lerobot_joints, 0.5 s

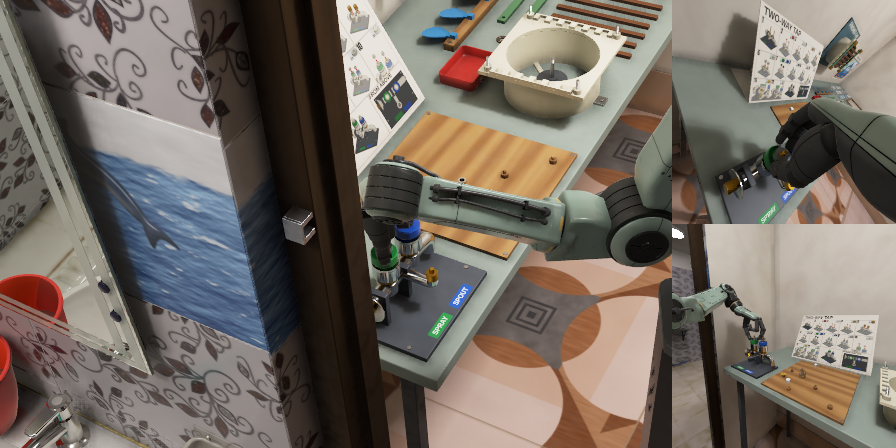R joints -101 16 97 -42 -107 74, 119 518 145, 5 1 -100, 98 19 5, 31, tips 19 31 148, 31 81 150, 7 82 150, -13 49 77. Torso joints 789. Camera -1084 282 1347, 71 18 -68, 15 -98 -10
{"j1.pos": -100.8, "j2.pos": 16.5, "j3.pos": 97.1, "j4.pos": -42.4, "j5.pos": -107.5, "j6.pos": 74.2, "grip.pos": 27, "thumb_x.pos": 19.5, "thumb_y.pos": 30.9, "thumb_z.pos": 148.4, "index_x.pos": 31.3, "index_y.pos": 81.0, "index_z.pos": 149.7, "middle_x.pos": 7.5, "middle_y.pos": 81.8, "middle_z.pos": 149.6, "ring_x.pos": -13.4, "ring_y.pos": 48.6, "ring_z.pos": 77.3, "t1.pos": 788.8}

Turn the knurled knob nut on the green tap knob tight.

{"j1.pos": -96.2, "j2.pos": 7.4, "j3.pos": 109.4, "j4.pos": -30.4, "j5.pos": -89.7, "j6.pos": 44.5, "grip.pos": 28, "thumb_x.pos": 19.6, "thumb_y.pos": 30.1, "thumb_z.pos": 148.8, "index_x.pos": 30.8, "index_y.pos": 82.5, "index_z.pos": 150.1, "middle_x.pos": 8.2, "middle_y.pos": 82.1, "middle_z.pos": 149.5, "ring_x.pos": -13.4, "ring_y.pos": 48.7, "ring_z.pos": 79.1, "t1.pos": 788.7}
